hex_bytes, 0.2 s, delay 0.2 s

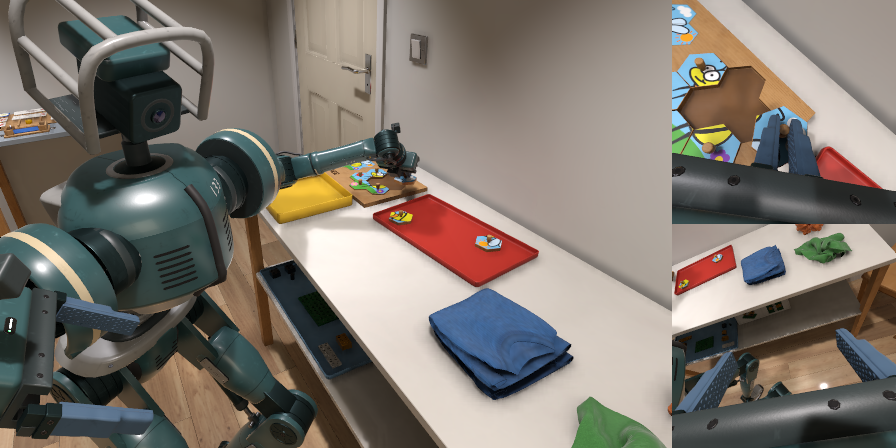R -203 329 307, 68 63 37, 42 9 -91, 110. L 196 572 1285, 35 68 64, 89 -1 -46, 11. Base. Camera 1409, -1 50 86, 100 3 0

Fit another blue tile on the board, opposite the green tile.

8008008008008008000008F1760923A288035FCFFF800800800
